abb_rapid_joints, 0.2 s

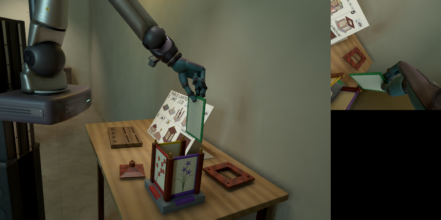R joints 20 18 34 121 69 -16 -109, 545 55 1152, 31 -38 -87, 83 55 6, 0, tips 15 39 124, 24 54 125, 6 53 125, -10 42 56, -22 42 51. Torso joints 833. Base. Camera 507 -671 1294, -8 96 -26, 99 10 7
MoveAbsJ [19.6,18.1,33.8,120.6,68.9,-15.7,-109.3], vmax, fine, tool0;
g_MoveTo 0.0;
Set_thumb [15.1,39.4,124.4];
Set_index [23.6,54.0,125.3];
Set_middle [6.2,53.4,125.5];
Set_ring [-10.1,42.4,56.0];
Set_little [-21.9,41.9,50.5];
Set_torso [832.5];
Set_base [0.0,0.0,0.0];

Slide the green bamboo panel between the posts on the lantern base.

MoveAbsJ [20.0,19.4,34.7,120.9,66.0,-18.0,-105.9], vmax, fine, tool0;
Set_thumb [16.2,52.4,120.1];
Set_index [22.2,47.8,123.1];
Set_middle [5.5,45.7,121.8];
Set_ring [-10.6,41.9,56.7];
Set_little [-21.5,41.9,50.4];
Set_base [-0.3,0.1,0.0];
